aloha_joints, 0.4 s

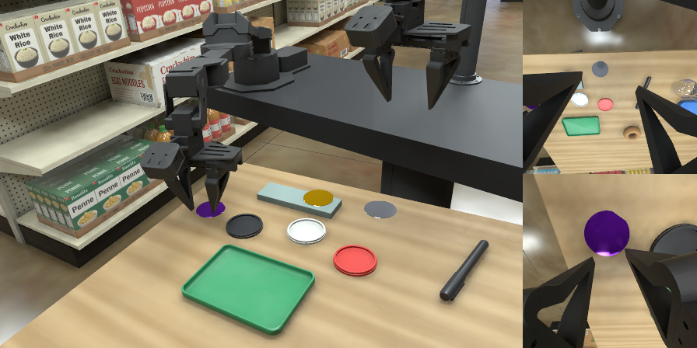R joints 35 71 14 -1 90 10, 564 -113 22, 7 4 -100, -43 90 0, 38. L joints 51 20 77 0 86 47, 338 122 183, -3 4 -100, 7 100 4, 66. Camera 909 397 415, -60 -63 -49, -69 72 -8
[0.898, 0.350, 1.338, -0.002, 1.509, 0.827, 1.00, 0.619, 1.240, 0.251, -0.009, 1.576, 0.177, 0.58]

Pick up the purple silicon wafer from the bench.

[0.898, 0.350, 1.338, -0.002, 1.509, 0.827, 1.00, 0.626, 1.104, 0.553, -0.028, 1.359, 0.189, 0.58]
